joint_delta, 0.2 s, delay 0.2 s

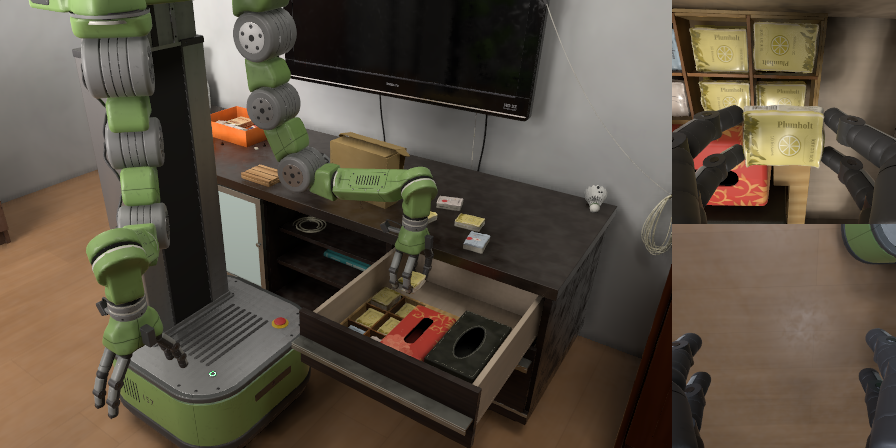R joints 42 -13 24 104 112 157 -20, 318 -415 545, 0 0 -100, 0 100 0, 126, tips 18 -74 147, 18 74 147, -18 74 147, -18 -74 147. L joints 9 5 9 86 137 124 38, 471 260 458, 0 0 -100, 0 100 0, 63, tips 18 39 147, 18 -40 147, -18 -40 147, -18 40 147. Torso joints 430. Base. Camera 1052 -840 1271, -52 71 -47, 80 59 0

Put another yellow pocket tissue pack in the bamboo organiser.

L500520445442579357579497t500499500i500501500m500501500r500498500
